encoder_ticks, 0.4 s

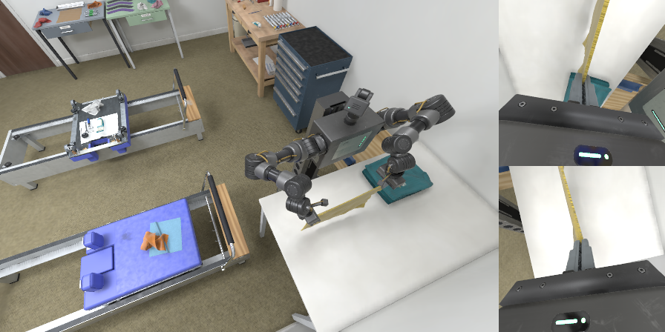R joints 161 70 -133 104 -83 48 -140, 412 -430 1148, 14 51 -85, 99 -7 12, 2. L joints 146 -11 -109 91 -68 53 -80, 412 -37 1150, 5 15 -99, -100 0 -5, 3. Torso joints 675. Base. Camera 603 -818 2081, -51 20 -84, 39 92 -2
3877,2842,537,3235,1099,2598,457,2,3709,1918,802,3084,1276,2651,1134,3,675,0,0,2048

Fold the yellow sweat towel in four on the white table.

3918,2853,494,3282,1083,2612,446,0,3686,1936,857,3166,1286,2596,1221,0,675,0,0,2048
